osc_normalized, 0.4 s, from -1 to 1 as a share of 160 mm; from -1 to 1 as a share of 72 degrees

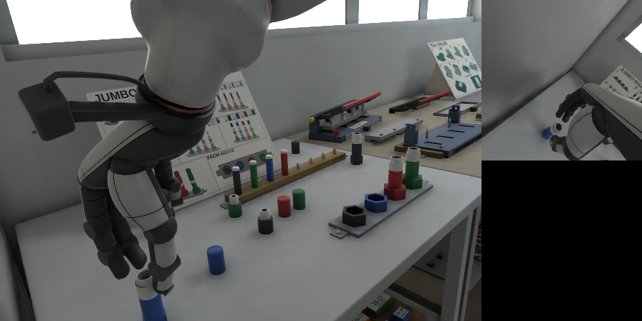R 400 541 945, 0 -1 -100, 91 42 0, 42, tips 21 35 176, 34 98 178, 9 98 178, -14 57 94, -31 55 85. Base. Camera 60 553 1167, 87 -37 -32, -42 -90 -10

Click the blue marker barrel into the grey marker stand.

[-0.004, -0.003, -0.154, 0.000, 0.000, 0.000, 0.38, 0.000, 0.000, 0.000, 0.000, 0.000, 0.000, 0.000, 0.000, 0.000, 0.000, 0.000, 0.000, 0.000, 0.000, 0.000, 0.000, 0.000, 0.000]
